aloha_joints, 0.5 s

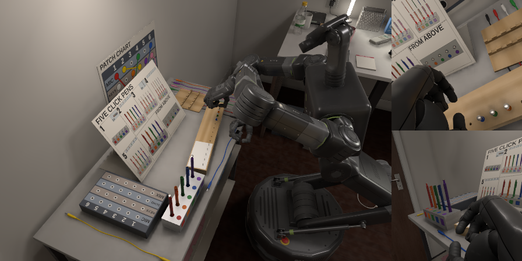R joints 80 34 -98 134 -23 -45 137, 376 111 855, 3 89 -45, 86 20 47, 4, tips 17 33 106, 18 61 108, 6 43 74, -10 40 66, -21 39 60. L joints 131 8 -105 106 77 -77 101, 487 -56 884, 0 1 -100, -100 -1 0, 8, tips 17 -30 106, 18 -63 108, 6 -43 74, -10 -40 66, -21 -40 59. Torso joints 147. Base. Camera 442 915 1695, 10 -71 -70, -99 -14 0
[2.279, 0.137, -1.841, 1.847, 1.337, -1.347, 1.762, 0.08, 0.017, -0.030, 0.106, 0.018, -0.063, 0.108, 0.006, -0.043, 0.074, -0.010, -0.040, 0.066, -0.021, -0.040, 0.059, 1.389, 0.591, -1.713, 2.347, -0.406, -0.793, 2.392, 0.04, 0.017, 0.033, 0.106, 0.018, 0.061, 0.108, 0.006, 0.043, 0.074, -0.010, 0.040, 0.066, -0.021, 0.039, 0.060, 0.147, 0.000, 0.000, 0.000]

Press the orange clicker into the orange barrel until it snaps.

[2.184, -0.014, -1.863, 1.755, 1.250, -1.286, 1.759, 0.09, 0.017, -0.030, 0.106, 0.018, -0.063, 0.108, 0.006, -0.043, 0.073, -0.010, -0.040, 0.066, -0.022, -0.039, 0.059, 1.388, 0.590, -1.714, 2.345, -0.408, -0.792, 2.393, 0.04, 0.018, 0.033, 0.107, 0.018, 0.061, 0.108, 0.006, 0.044, 0.074, -0.010, 0.040, 0.066, -0.021, 0.039, 0.060, 0.147, 0.000, 0.000, 0.000]
